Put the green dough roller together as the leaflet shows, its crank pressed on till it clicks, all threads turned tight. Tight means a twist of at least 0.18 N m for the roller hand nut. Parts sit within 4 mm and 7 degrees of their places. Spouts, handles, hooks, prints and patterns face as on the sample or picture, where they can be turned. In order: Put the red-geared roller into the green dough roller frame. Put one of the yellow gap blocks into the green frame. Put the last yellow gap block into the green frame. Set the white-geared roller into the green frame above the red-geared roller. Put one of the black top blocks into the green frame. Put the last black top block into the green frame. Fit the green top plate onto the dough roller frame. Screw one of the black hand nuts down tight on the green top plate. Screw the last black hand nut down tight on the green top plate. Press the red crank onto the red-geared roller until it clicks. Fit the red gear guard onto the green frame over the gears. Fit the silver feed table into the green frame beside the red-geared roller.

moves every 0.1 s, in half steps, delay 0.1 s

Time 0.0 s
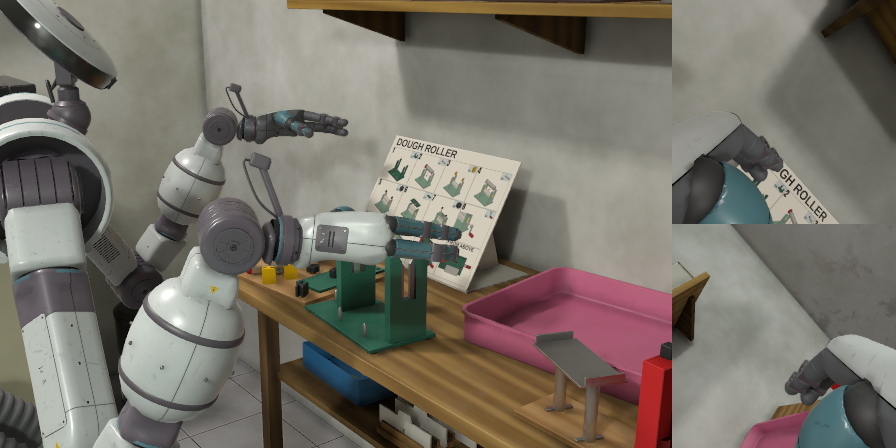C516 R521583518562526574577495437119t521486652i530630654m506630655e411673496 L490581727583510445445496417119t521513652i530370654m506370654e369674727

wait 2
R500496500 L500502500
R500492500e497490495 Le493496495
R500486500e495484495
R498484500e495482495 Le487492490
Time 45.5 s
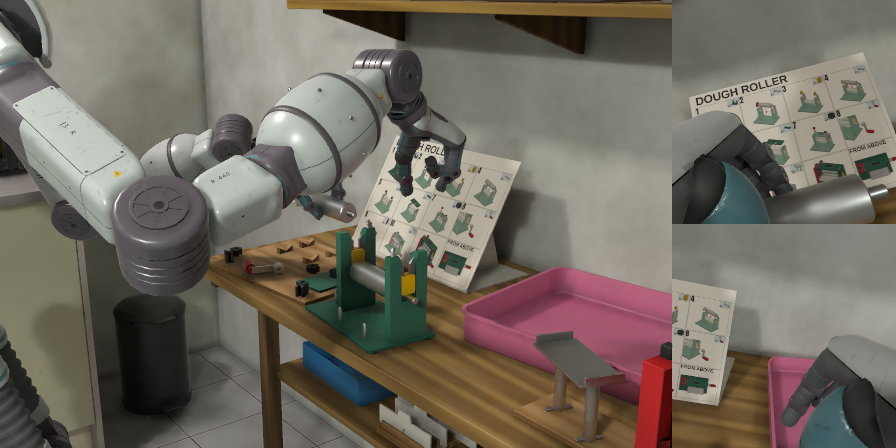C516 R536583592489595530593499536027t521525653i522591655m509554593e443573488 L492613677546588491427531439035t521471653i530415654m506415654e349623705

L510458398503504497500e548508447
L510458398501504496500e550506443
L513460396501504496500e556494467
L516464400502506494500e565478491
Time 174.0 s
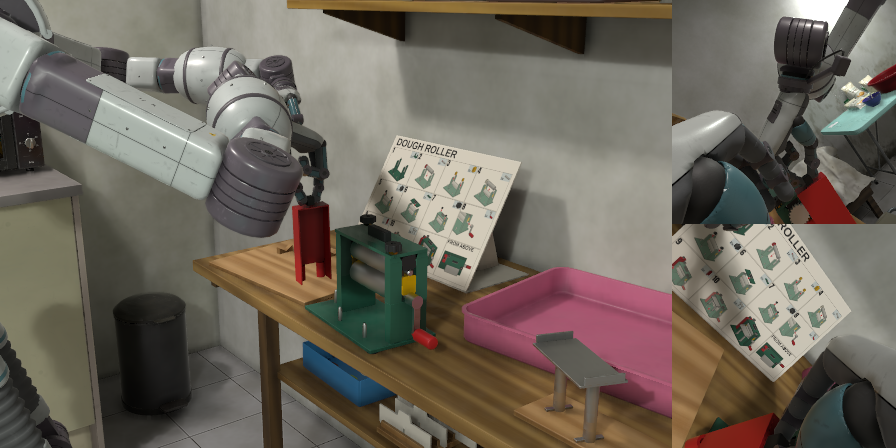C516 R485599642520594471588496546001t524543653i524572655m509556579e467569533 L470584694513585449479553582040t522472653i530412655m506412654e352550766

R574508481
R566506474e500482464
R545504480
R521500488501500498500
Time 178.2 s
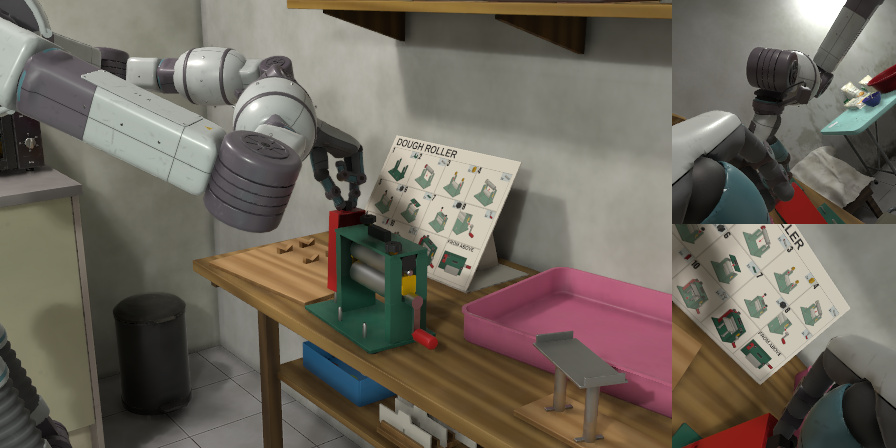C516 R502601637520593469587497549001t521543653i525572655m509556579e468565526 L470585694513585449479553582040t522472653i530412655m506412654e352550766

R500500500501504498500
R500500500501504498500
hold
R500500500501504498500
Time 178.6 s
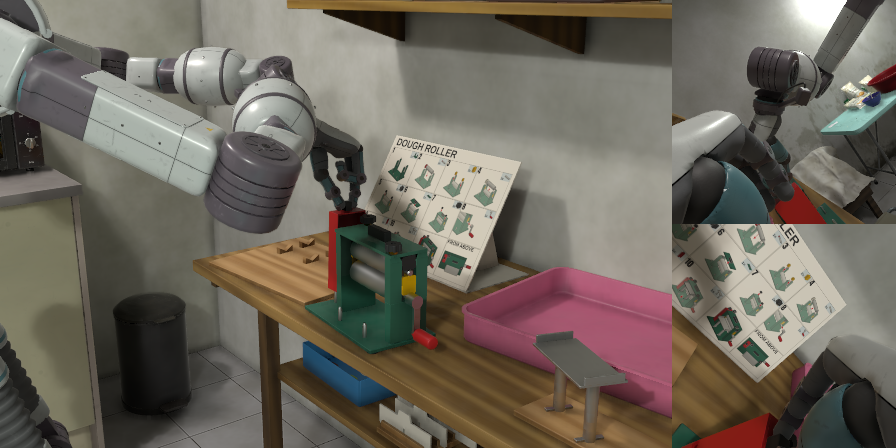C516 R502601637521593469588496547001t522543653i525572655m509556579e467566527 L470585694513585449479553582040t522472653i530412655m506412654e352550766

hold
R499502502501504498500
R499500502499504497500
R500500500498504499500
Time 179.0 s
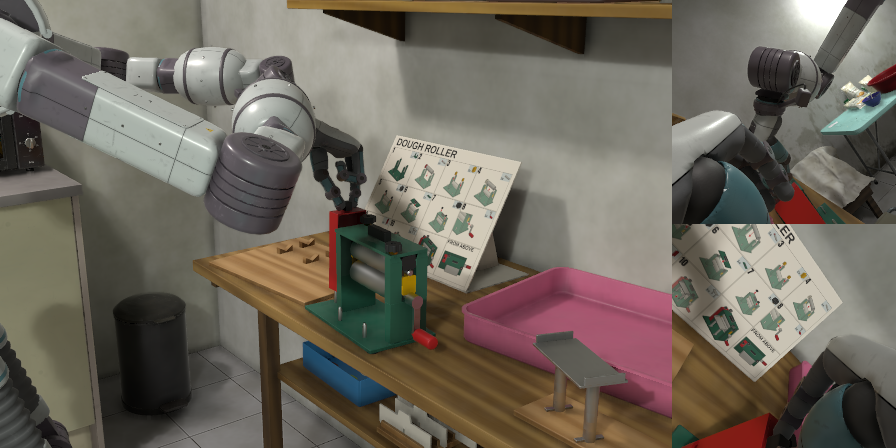C516 R502601637521593469589495544001t522543653i525572655m509556579e467566528 L470585694513585449479553582040t522472653i530412655m506412654e352550766

R500500500500504500500
R500500500501504498500
R498500499501504498500
R500500500501504498500
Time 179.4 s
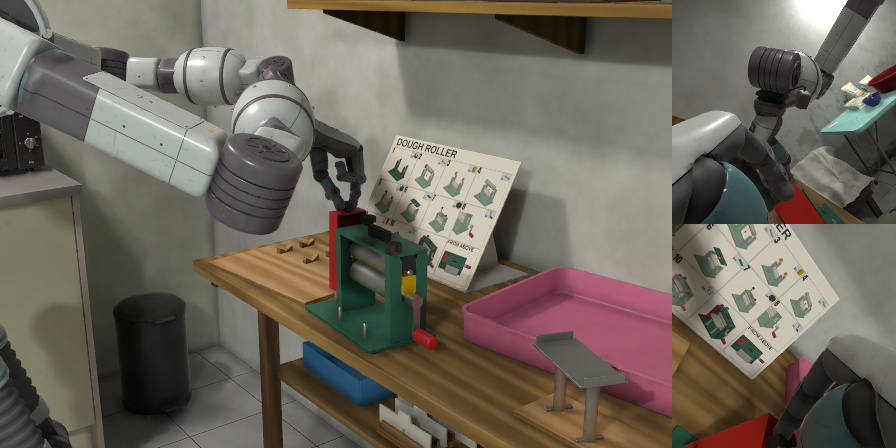C516 R502601637521593468590494542001t522543653i525572655m509556579e468567529 L470585694513585449479553582040t522472653i530412655m506412654e352550766

R500502500501504498500
hold
R500502500500502500500
R500504500500502500500
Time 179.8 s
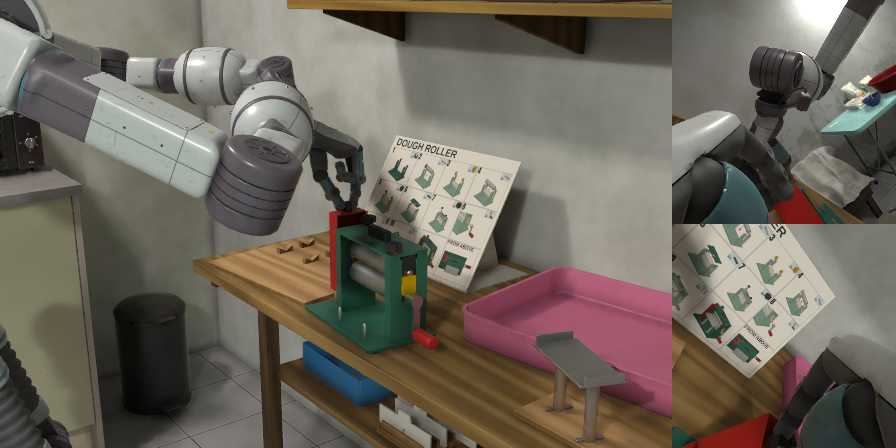C516 R502601637521592468591493540001t522543653i525572655m509556579e467567529 L470585694513585449479553582040t522472653i530412655m506412654e352550766

R500508500t507532487
R500510500
R500512500
R500514500
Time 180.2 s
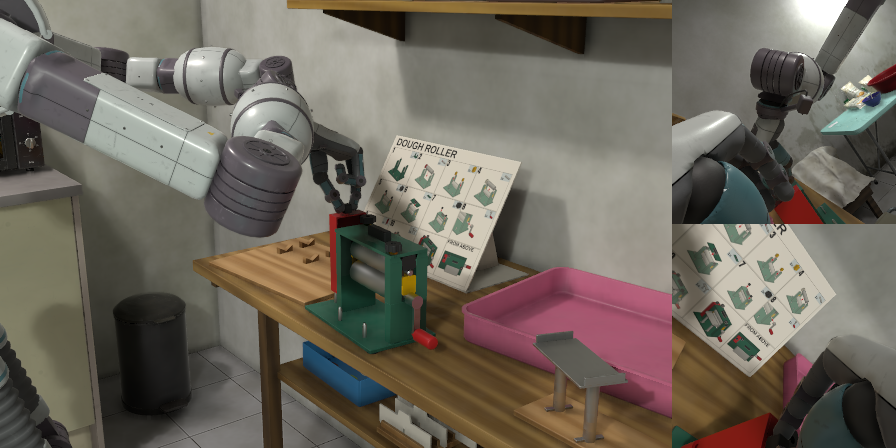C516 R502602637521592468592493539001t522543653i525572655m509556579e467568530 L470585694513585449479553582040t522472653i530412655m506412654e352550766

R501514498
R501510498
R500510500
R500512500
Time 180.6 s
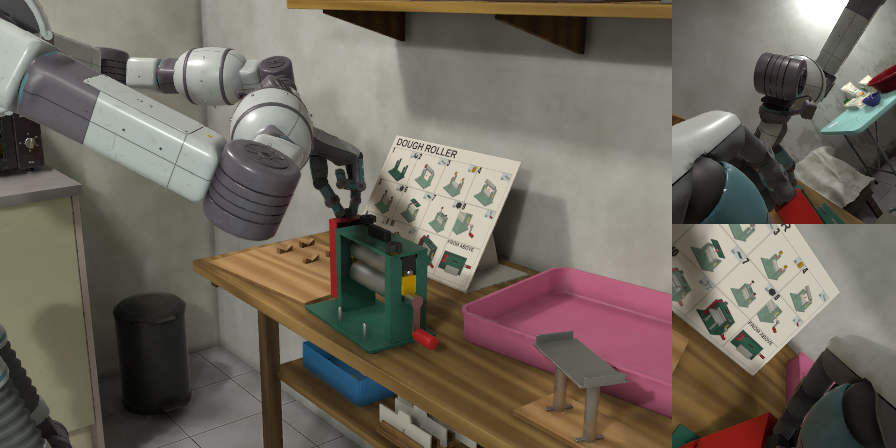C516 R502605637521592468592493539001t522543653i525572655m509556579e467569529 L470585694513585449479553582040t522472653i530412655m506412654e352550766

R500512500
R500512500
R500512500
R500512500e499500497
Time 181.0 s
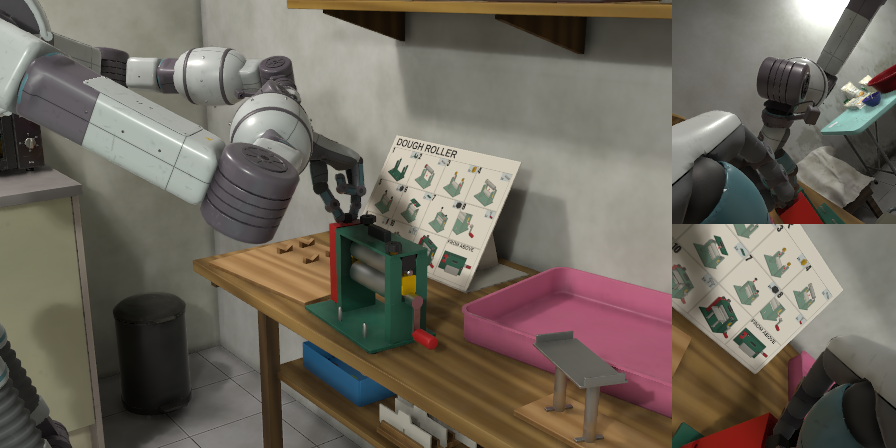C516 R502608637521592468592493539001t522543653i525572655m509556579e466571529 L470585694513585449479553582040t522472653i530412655m506412654e352550766

R500510500e501498498
hold
hold
hold
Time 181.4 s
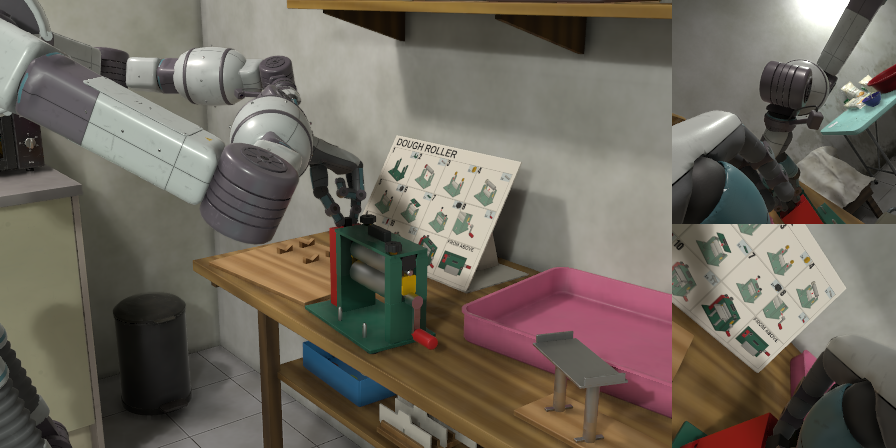C516 R502609637521592468592493539001t522543653i525572655m509556579e466570529 L470585694513585449479553582040t522472653i530412655m506412654e352550766

R500500500t505525491i504475490
R500498500t502509497i501491497
Rt499500500i499500500
R499502502500500500500t497500500i495501500
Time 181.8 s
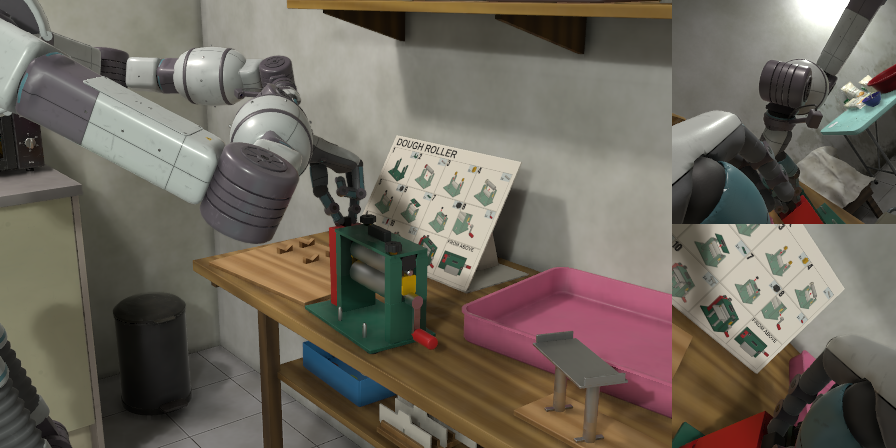C516 R502609637521592468592493539002t525542653i530572655m509556579e466570529 L470585694513585449479553582040t522472653i530412655m506412654e352550766

R500498500t499500500i499501500
R500498500t500500499i499501499
Rt500498499i499502499
Rt500494499i498506499m500499504
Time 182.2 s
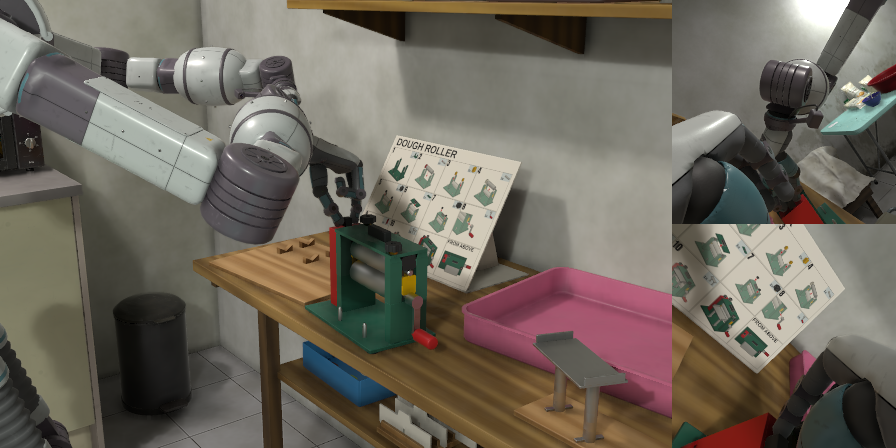C516 R502609637521592468592492539005t522540653i526575655m509556579e466570529 L470585694513585449479553582040t522472653i530412655m506412654e352550766

Rt499494500i497506500m500498508
Rt500497501i498504500m500498509
Rt500500501m500499509
hold
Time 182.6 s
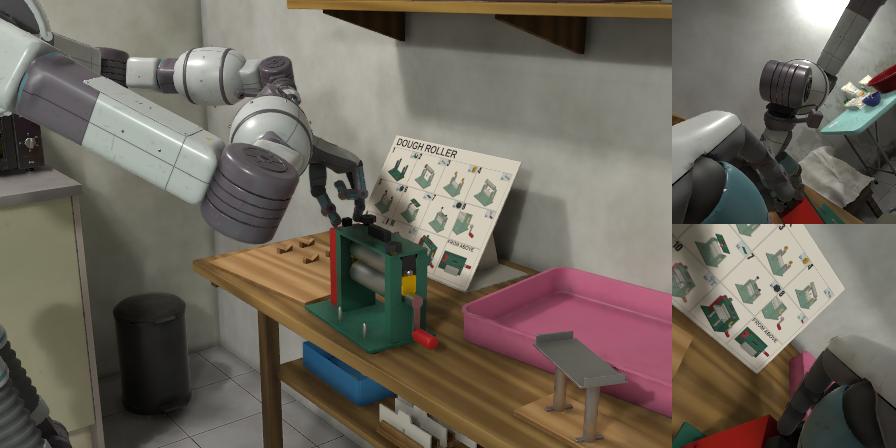C516 R502609637521592468592492539012t522535653i523581655m509554587e466570529 L470585694513585449479553582040t522472653i530412655m506412654e352550766

Rt500501500
Rm500501502
hold
R498496499
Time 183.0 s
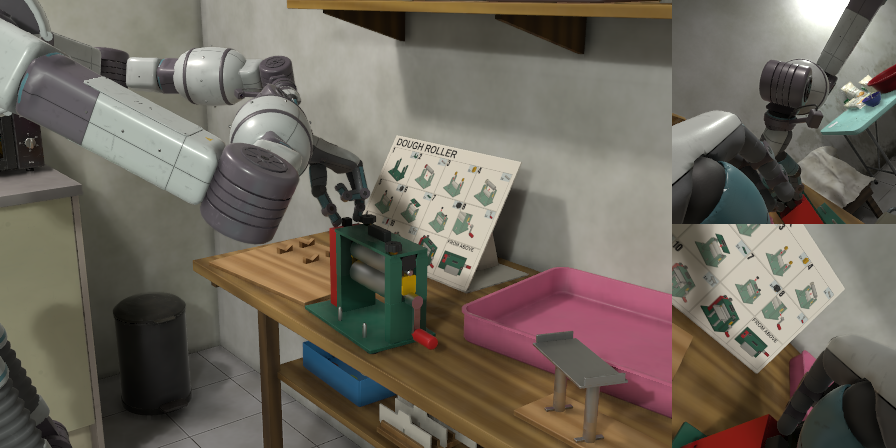C516 R502609637521592468592492539011t522536653i523580654m509554592e466570529 L470585694513585449479553582040t522472653i530412655m506412654e352550766

R494482500m500500501
R489470500
R487466500
R487472500
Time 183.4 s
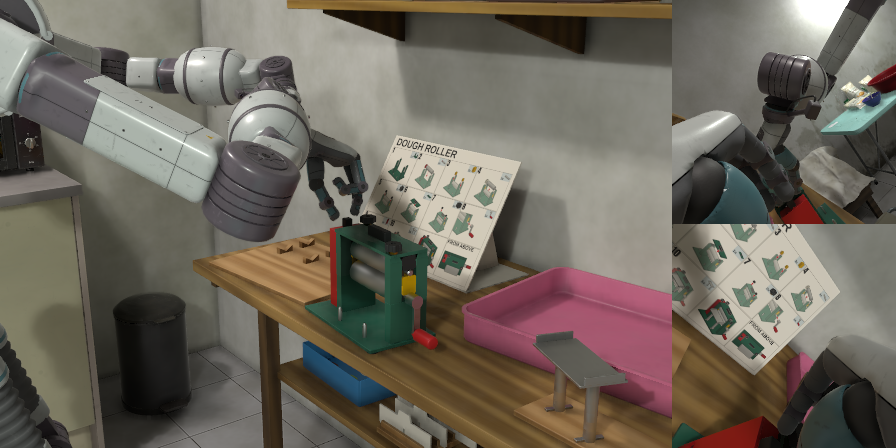C516 R501605637521592468592492539011t522536653i523580654m509554593e466569529 L470585694513585449479553582040t522472653i530412655m506412654e352550766

R494484500
hold
hold
hold
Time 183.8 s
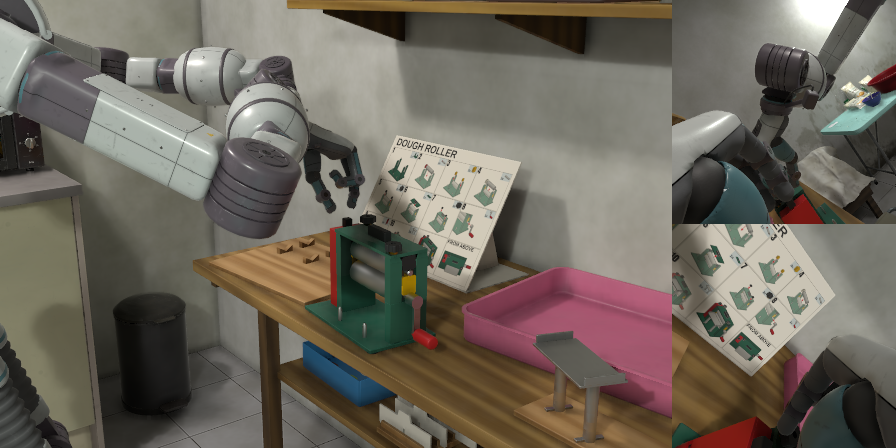C516 R499602637521592468592492539011t522536653i523580654m509554593e467568530 L470585694513585449479553582040t522472653i530412655m506412654e352550766

Rt500499500i500502500
Rt499487503i499518501m499503508
Rt496460501i499545495m497522534
Rt500436488i503565483m495566546
Rt500436477i502560476m496589531
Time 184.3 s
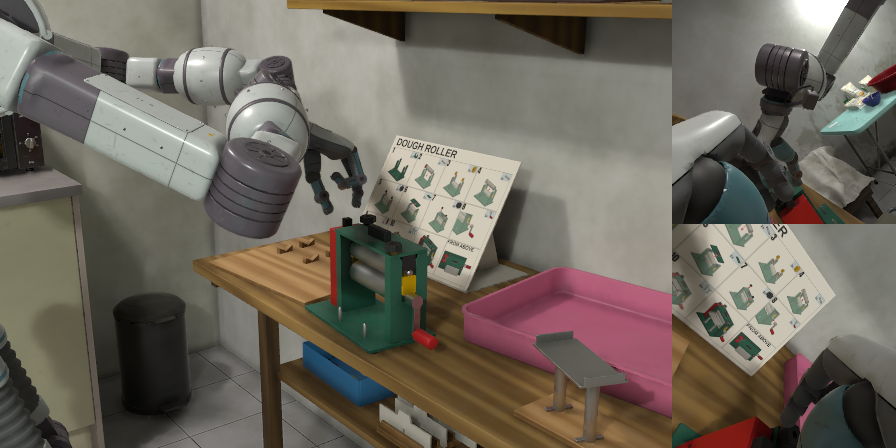C516 R500602637521592468592492539054t519512656i522610654m507564615e467568530 L470585694513585449479553582040t522472653i530412655m506412654e352550766

Rt499458478i507536481m500584505
Rt500479484i505516489
Rt503489490m502521493
hold
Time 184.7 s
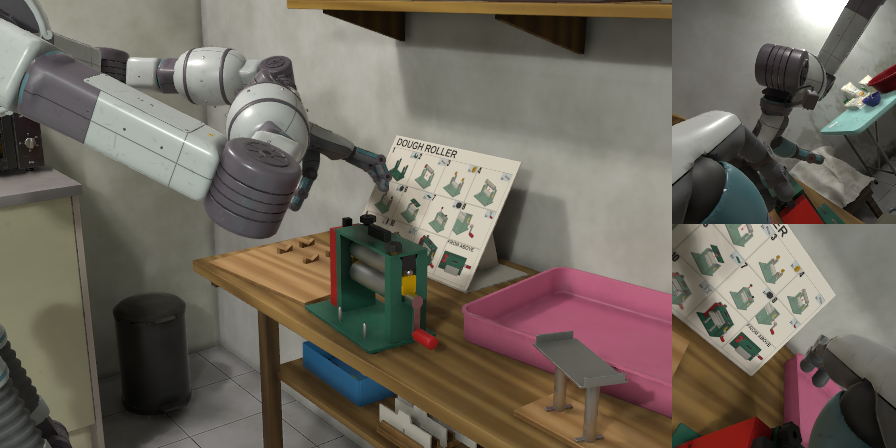C516 R500602637521592468592492539119t519459635i528657632m505654634e467568530 L470585694513585449479553582040t522472653i530412655m506412654e352550766

Rm500502499
Re506488500
Re515466499
Re522446497
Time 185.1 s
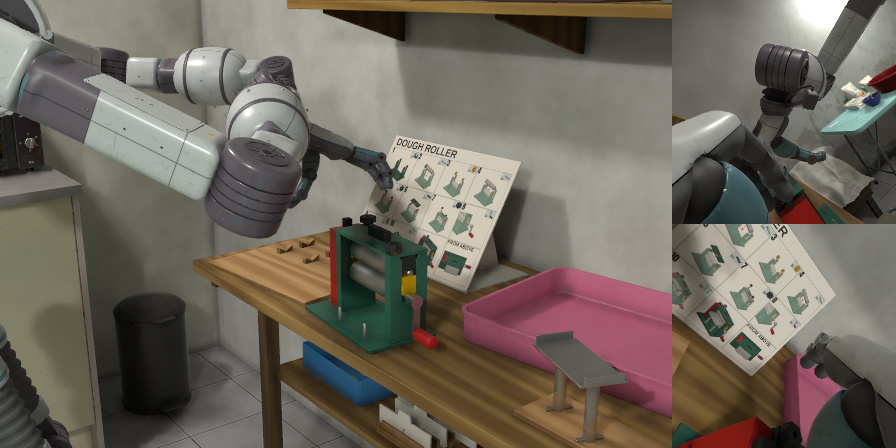C516 R500602637521592468592492539119t522455630i529659631m506660631e468566530 L470585694513585449479553582040t522472653i530412655m506412654e352551766

R500498500e522438497
R498500499499500502500e522438499
Re521438501
Re519438500
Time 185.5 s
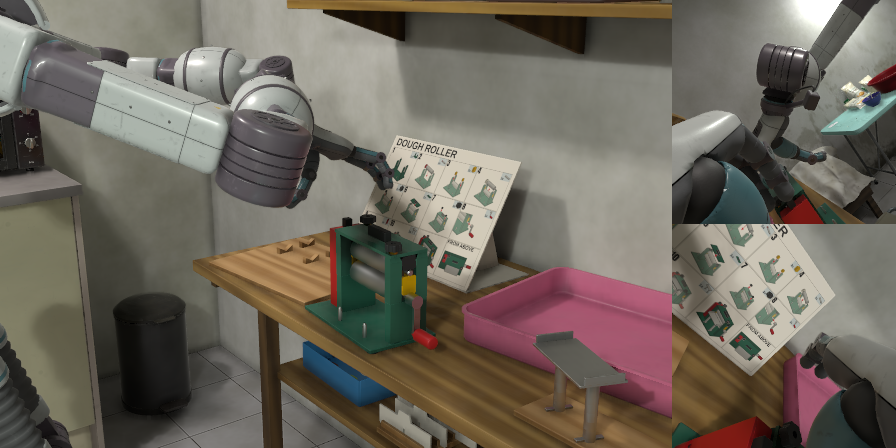C516 R499602637521592468592492539119t522455630i529659631m506660631e472556529 L470585694513585449479553582040t522472653i530412655m506412654e352550766

Re518438502
Re516438503
Re514438507
Re512436508
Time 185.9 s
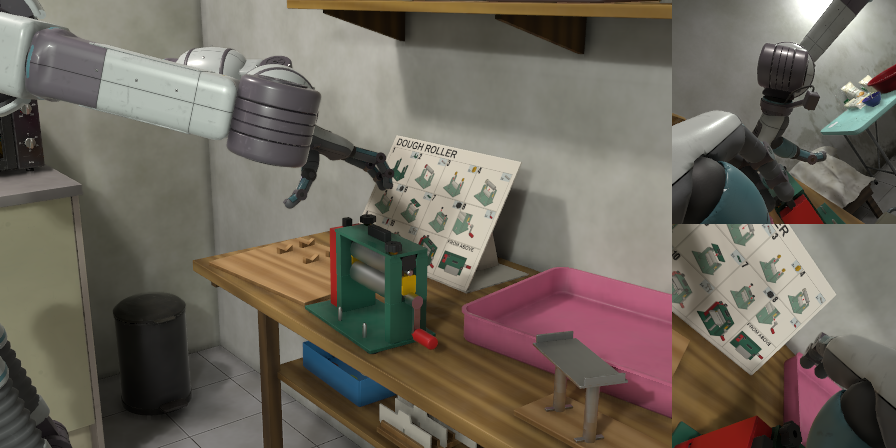C516 R499602637521592468592493539119t522455630i529659631m506660631e476543530 L470585694513585449479553582040t522472653i530412655m506412654e352550766

R500500500e511436510
Re511436512
Re510436514
R500500500e507436517
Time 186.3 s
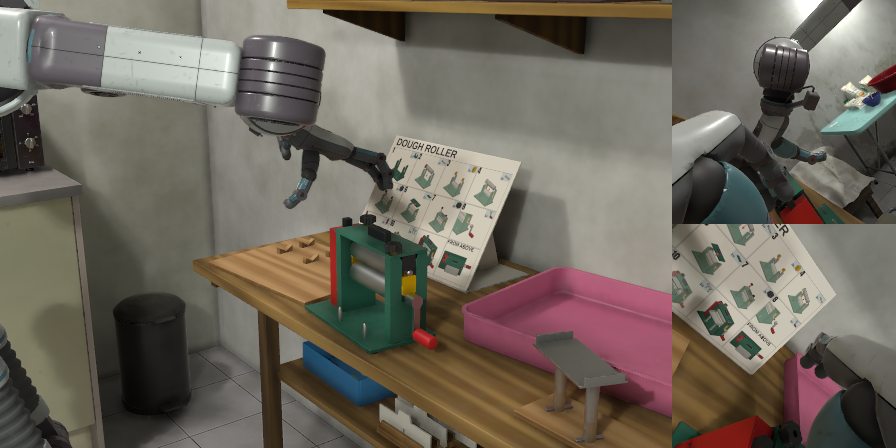C516 R499602637521592468592493539119t522455630i529659631m506660631e478530532 L470585694513585449479553582040t522472653i530412655m506412654e352550766

R498500499e506436519
Re504454514
R499500497499502502500
hold
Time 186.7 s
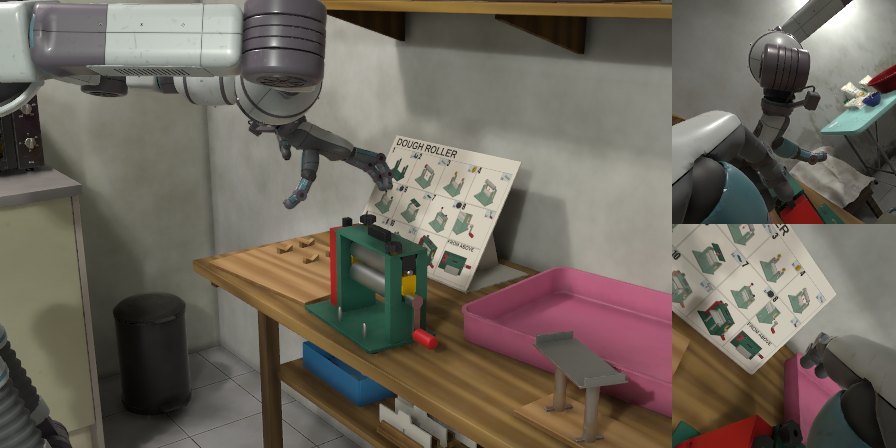C516 R499602637521592468592492539119t522455630i529659631m506660631e480518535 L470585694513585449479553582040t522472653i530412655m506412654e352550766

R502498501500500500500
hold
R500500500
R506500489502504501500
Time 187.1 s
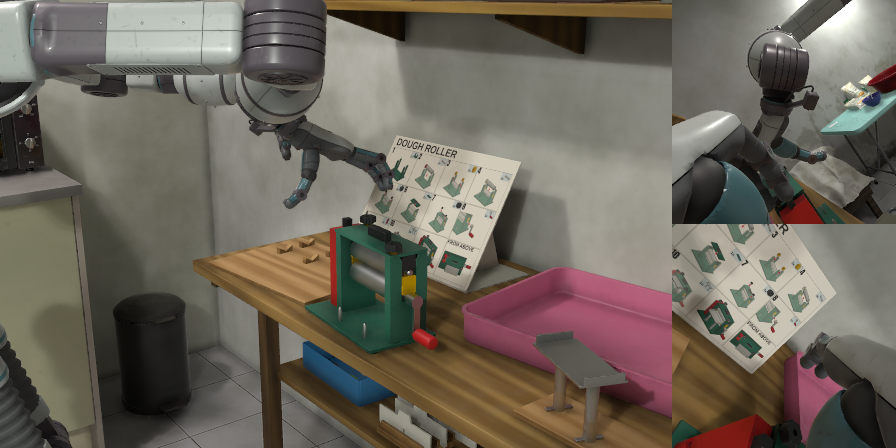C516 R500602637521592468592493539119t522455630i529659631m506660631e480517535 L470585694513585449479553582040t522472653i530412655m506412654e352550766

R518500468504512499500
R535500442508522501500
R547500421513530500500e483504433
R555500409515536501500e478502424
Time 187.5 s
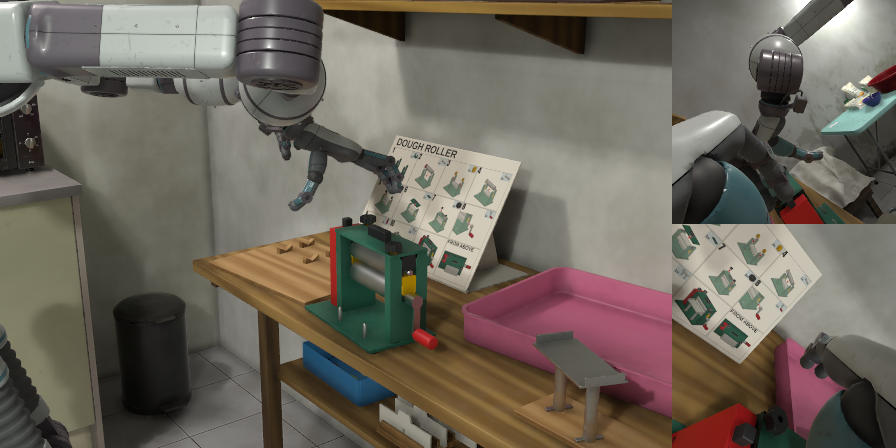C516 R506602627516594471596491525119t522455630i530659631m506660631e477519525 L470585694513585449479553582040t522472653i530412655m506412654e352550766

R554498407515536501500e476504424
R556498407513536500500e473506425
R554502407513536500500e473508431
R557498410513536500500e472504435
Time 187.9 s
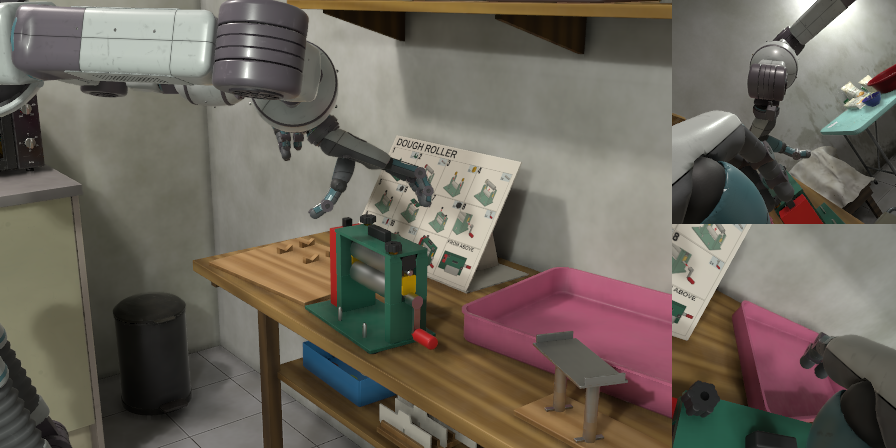C516 R517602607509597477600490498119t522455630i530659631m506660631e472520509 L470585694513585449479553582040t522472653i530412655m506412654e352550766

R555500409513536500500e471506439
R556500407513536498500e470504441
R554498407513536498500e471502443
R554502407513536500500e472504448
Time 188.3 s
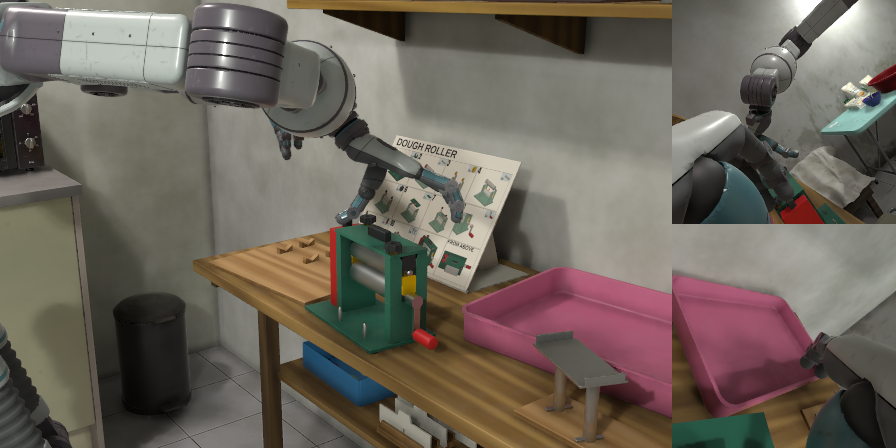C516 R527602591504599485596492475119t522455630i530659631m506660631e467520500 L470584694513585449479553582040t522472653i530412655m506412654e352550766

R554500407513536498500e472504454
R556500407514536496500e472502458
R552508406512536496500e475506464
R551512408510536495500e479510469
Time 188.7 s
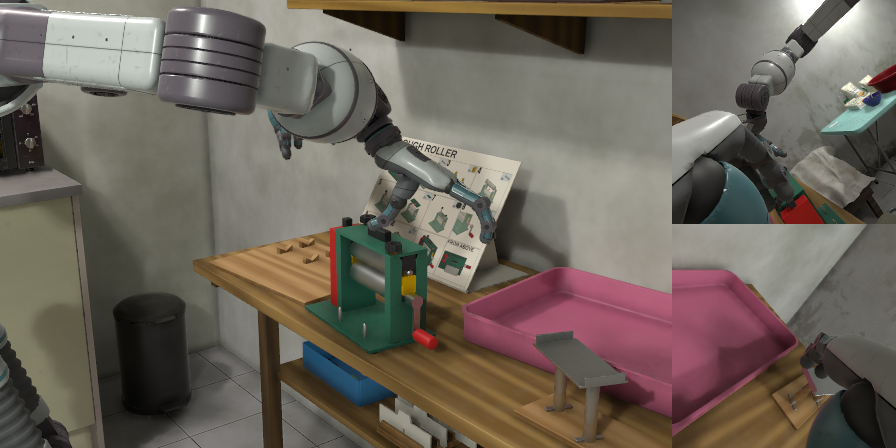C516 R538602571502600494586495450119t522455630i530659631m506660631e461521490 L470585694513585449479553582040t522472653i530412655m506412654e352550766

R553512408509536493500e480508472
R551516410510536491500e483510477
R551518410510536489500e484510480
R551518410508536488500e486510485
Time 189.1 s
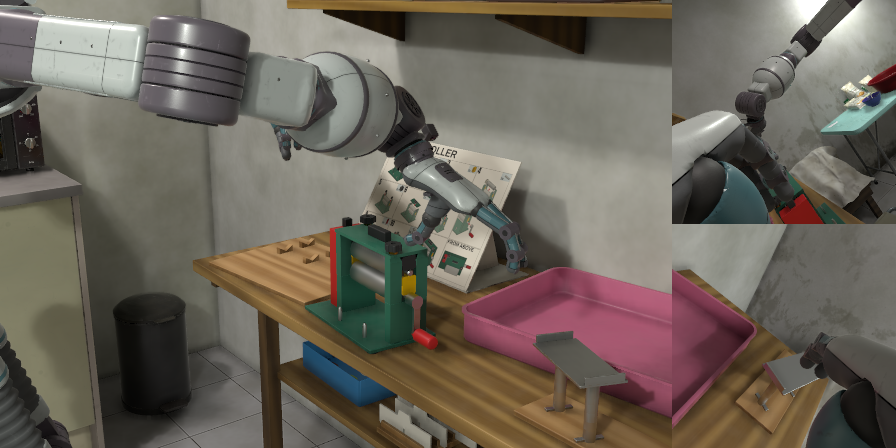C516 R548605552506600501570496429119t522455630i530659631m506660631e457523484 L470585694513585449479553582040t522472653i530412655m506412654e352550766

R549520409508536488500e491510490
R550520412508536488500e494510494
R551520410508536488500e497512497
R551522410508536490500e500512500
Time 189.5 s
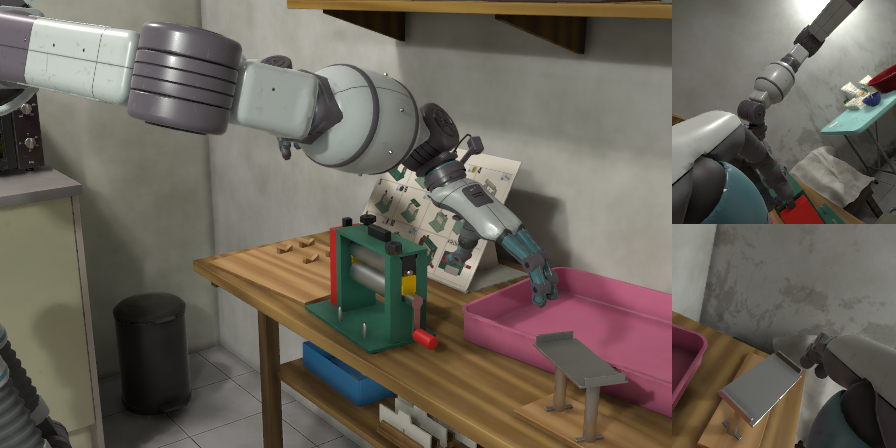C516 R560610531516599505546497411119t522455630i530659631m506660631e454526481 L470585694513585449479553582040t522472653i530412655m506412654e352550766

R550520412508536488500e503512503
R544518422506532489500e504512506
R534512440505524491500e502510505
R521506465502514494500e502504505
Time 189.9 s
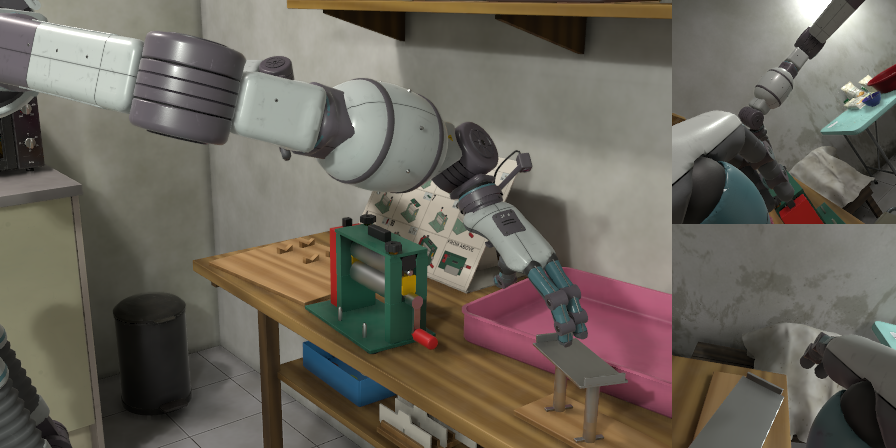C516 R569613516523597506526500403119t522455630i530659631m506660631e455527482 L470585694513585449479553582040t522472653i530412655m506412654e352551766

R507502486
R501502498498502499500
hold
hold
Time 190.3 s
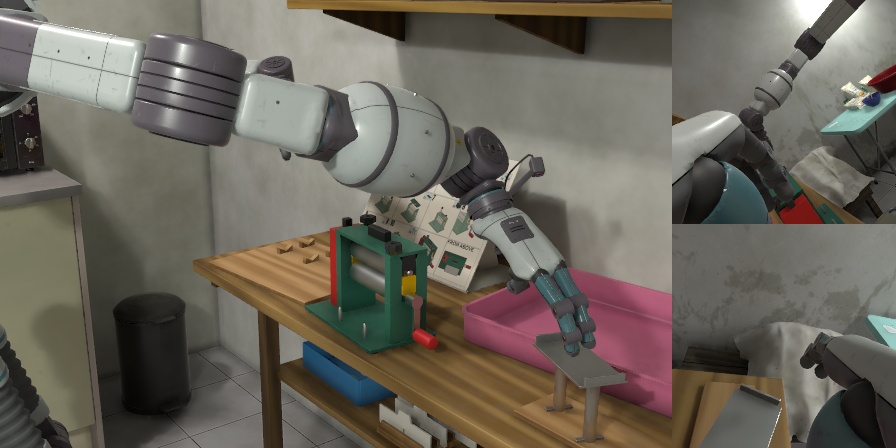C516 R571614513525597506521500402119t522455630i530659631m506660631e456528483 L470585694513585449479553582040t522472653i530412655m506412654e352550766

hold
R519518500t500502502i500499502m500498502
R538534501498500499500t500506504i500495505m500495505
R544546503
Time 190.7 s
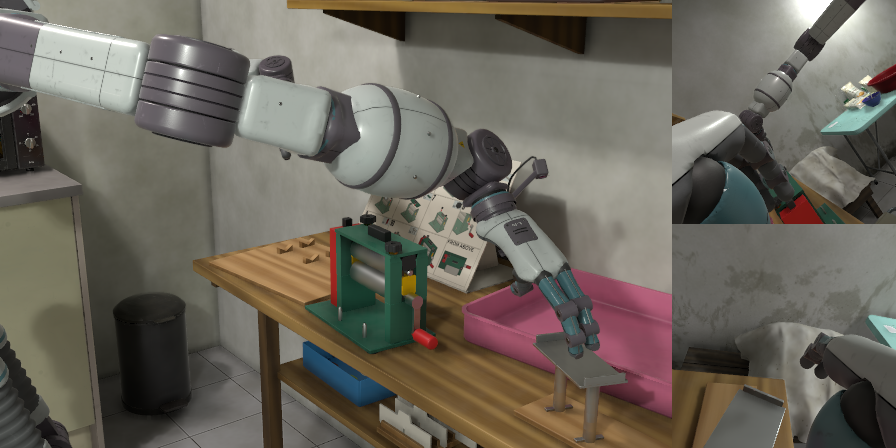C516 R574617512525597505521500402119t522457631i529658632m506658633e458530486 L470585694513585449479553582040t522472653i530412655m506412654e352550766

R539546505496500499500t500505504i500494506m500495505
R527546503t500504506i500495505m500495505
R515538501i500495505m500495505
R505524498t500503504i500493505m500495504
